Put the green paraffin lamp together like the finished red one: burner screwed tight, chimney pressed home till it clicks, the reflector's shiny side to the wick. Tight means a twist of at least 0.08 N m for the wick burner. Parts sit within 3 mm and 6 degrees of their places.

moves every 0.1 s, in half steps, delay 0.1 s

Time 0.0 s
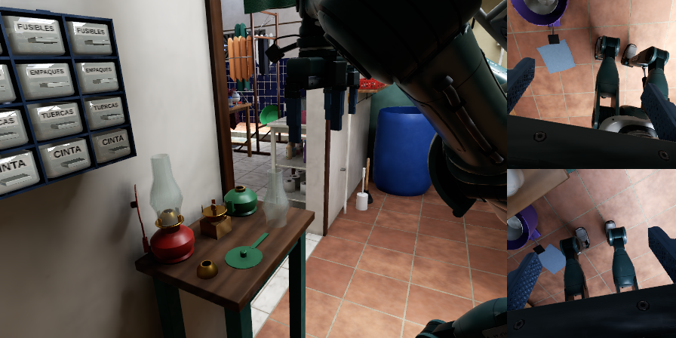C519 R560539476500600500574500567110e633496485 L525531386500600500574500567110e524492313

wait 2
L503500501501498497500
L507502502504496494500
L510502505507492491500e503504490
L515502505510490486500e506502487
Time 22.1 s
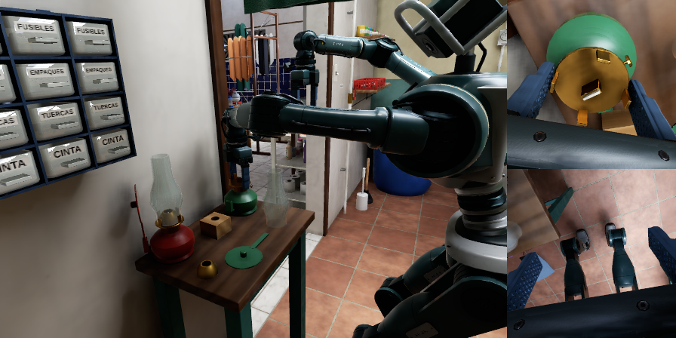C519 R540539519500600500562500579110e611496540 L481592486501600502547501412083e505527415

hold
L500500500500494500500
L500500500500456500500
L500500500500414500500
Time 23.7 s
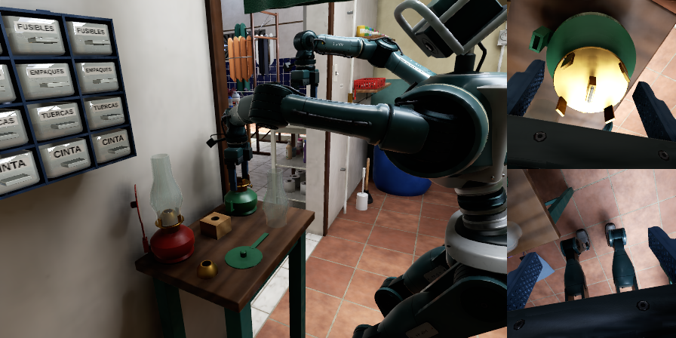C519 R540539519500600500562500579110e611496540 L481592486500600501513499599091e506522416

L500500500500392500500
L500498500500400500500
L500500500500438500500
L500500500500476500500
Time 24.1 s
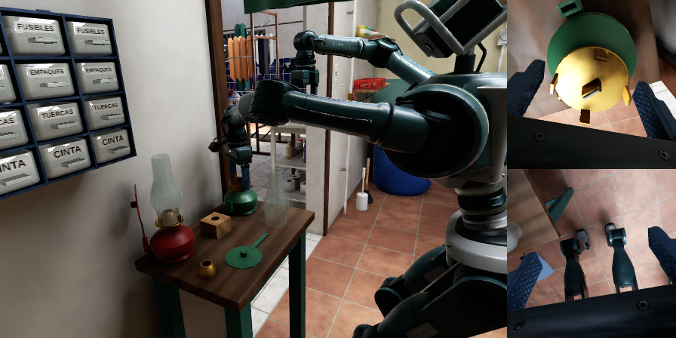C519 R540539520500600500562500579110e611496540 L481591486500600501449499586091e507520417

hold
hold
L500500500500502500468
hold
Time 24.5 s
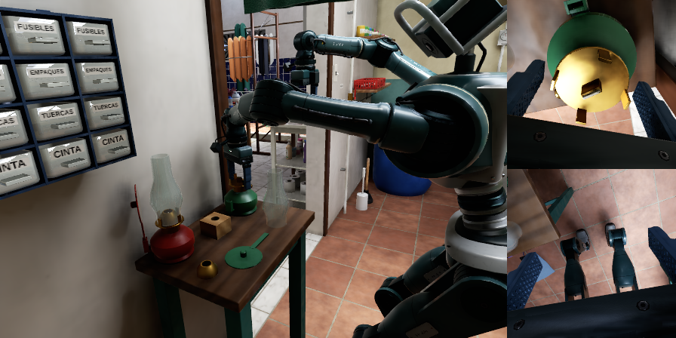C519 R540539519500600500562500579110e611496540 L481592486500600501447499585088e507520417

hold
hold
hold
hold
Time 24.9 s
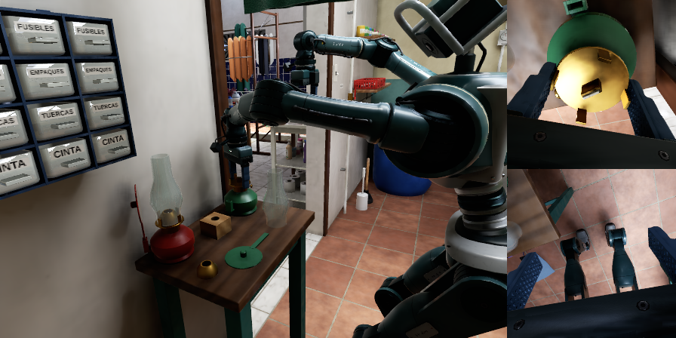C519 R540539519500600500562500579110e611496540 L481592486500600501447499585070e507520417

L500500500500506500500e502494500
L500504500502542500500e500498498
L500506500500580500500
L500506500500598500500
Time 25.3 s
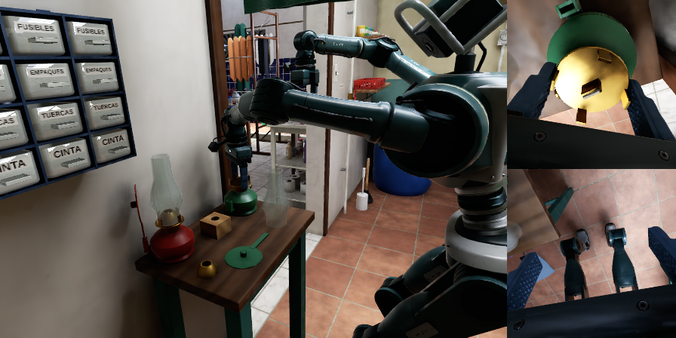C519 R540539519500600500562500579110e611496540 L481592486500600501475499597070e507520417

L500506500502604500500
L500506500500604500500e497510496
L500506500500604500500
L500506502500604500500
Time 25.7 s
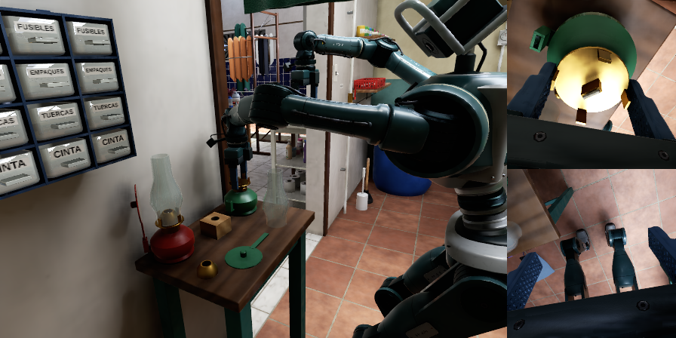C519 R540539519500600500562500579110e611496540 L481592486500600501549499587070e506522416

L500506502500602500500e498510498
L500506502500602498500
L500506502500604498500e500508498
L500506502500604500500
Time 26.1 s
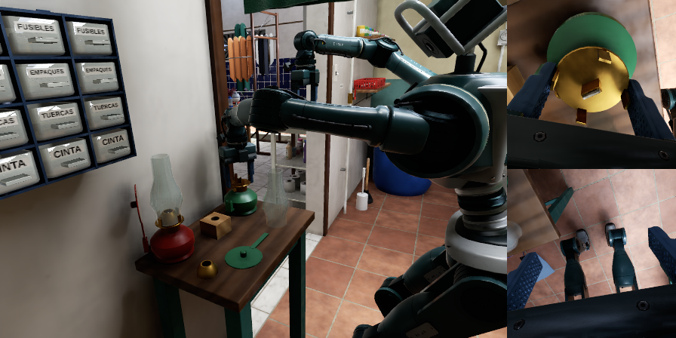C519 R540539519500600500562500579110e611496540 L481592486500600501596500529070e506524416

L500506500500604500500
L500506500500604498500e498510500
L500506502500602498500
L500506502500602500500
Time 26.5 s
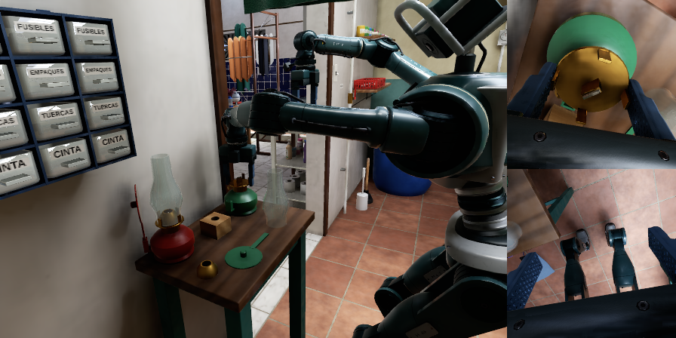C519 R541539519500600500562500579110e611496540 L481592486500600502589501455070e505526415

L500506500500600500500e498506500
L500506500500578500500
L500506500498552500521
L500506500498526500500
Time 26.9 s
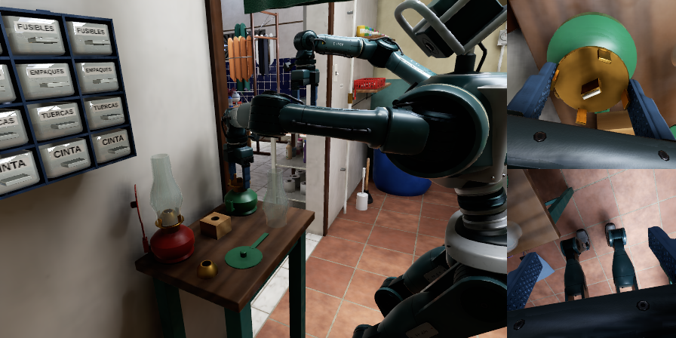C519 R540539519500600500562500579110e611496540 L481592486500600501550501414076e505527415

L500502500500508500500
L500498500
L500498500500494500500
L498500500500458500500
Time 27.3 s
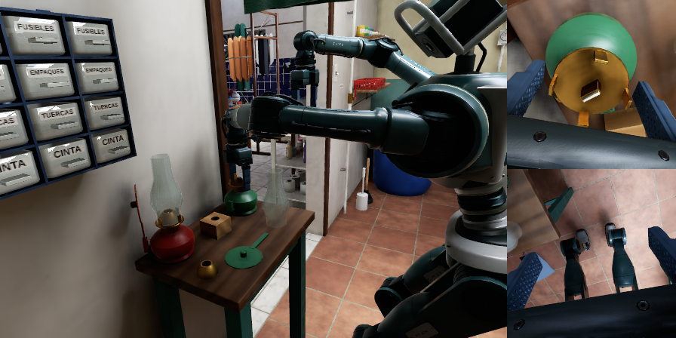C519 R540539519500600500562500579110e611496540 L481592486500600501548501413091e505527415

L500500500500420500500e502492500
L500500500500402500500
L500498500500398500500
L500498500500398500500e502492500
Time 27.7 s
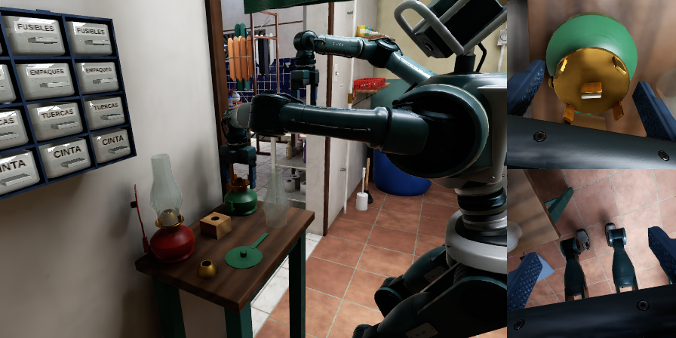C519 R540539519500600500562500579110e611496540 L481592486500600501592500461091e505526415

L500500500500398500500
L500500500500398500500e503488504
L500500500500398500500
L500498500500400500500
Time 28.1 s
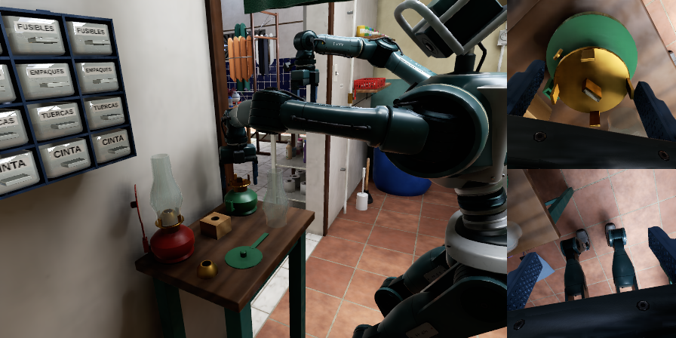C519 R540539519500600500562500579110e611496540 L481592486500600501594499535091e506524416

L500500500500400500500e502492502
L500500500500398500500
L500498500500398500500
L500500500500398500500e504488499
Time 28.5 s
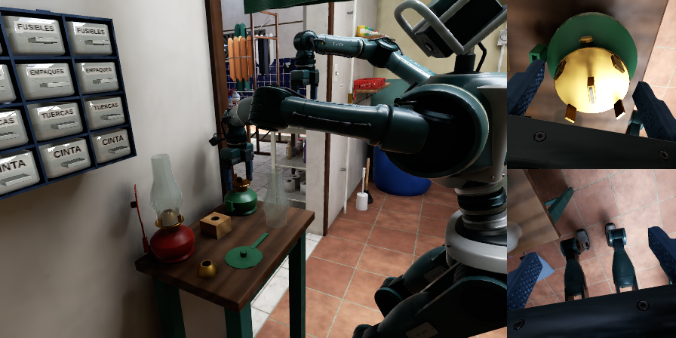C519 R540539519500600500562500579110e611496540 L481592486501600501544499590091e506523416

L500500500500398502500
L500498500500398502500
L500500500500406500500e504490501
L500500498500442500500
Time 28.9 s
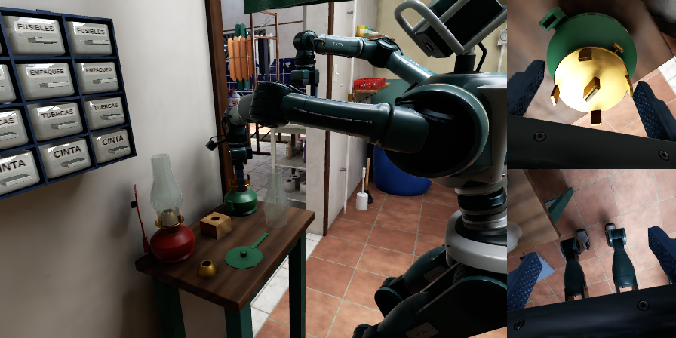C519 R540539519500600500562500579110e611496540 L481592486500600501472499596091e507520417

L500498500500480500500
hold
hold
L500502502502500500488
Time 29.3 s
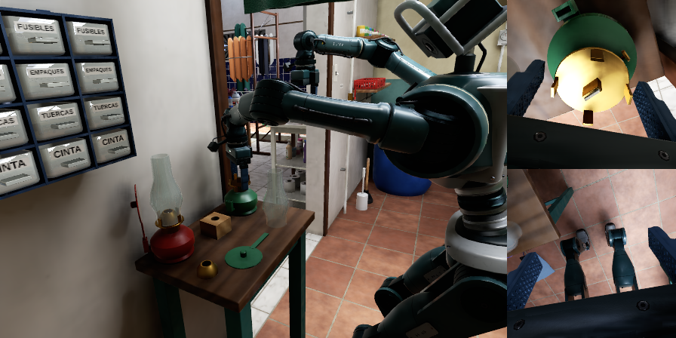C519 R540539519500600500562500579110e611496540 L481592486500600501463499593091e507520417

L500502502502500500468
hold
hold
hold
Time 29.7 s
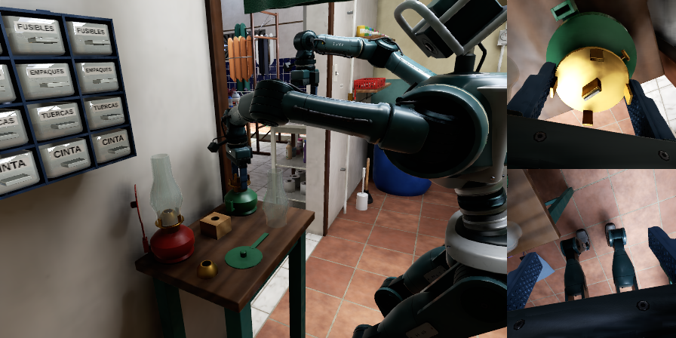C519 R540539519500600500562500579110e611496540 L481592486500600502463498593070e507520417

L500500500500508500500
L500502500500546500500
L500504500500586500500
L500504500500604500500e498508498
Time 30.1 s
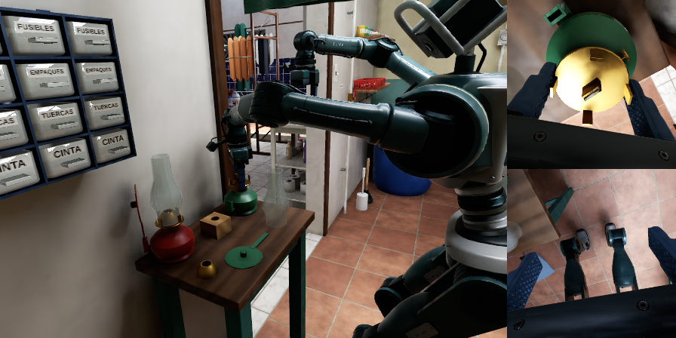C519 R540539519500600500562500579110e611496540 L481592486500600502495498600070e506522416

L500504500500610500500
L500504500500610500500
L500504502500610500500e498512500
L500504502500610502500
